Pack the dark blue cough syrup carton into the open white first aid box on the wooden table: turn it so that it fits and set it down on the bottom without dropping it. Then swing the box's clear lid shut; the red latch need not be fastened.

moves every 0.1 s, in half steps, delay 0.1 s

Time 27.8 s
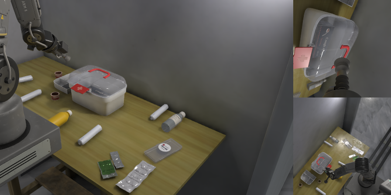C531 R431624523540573555488444582040e415514449

hold
hold
hold
hold
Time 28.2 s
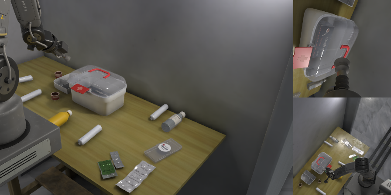C531 R431624523541573555488444582040e415514449

done
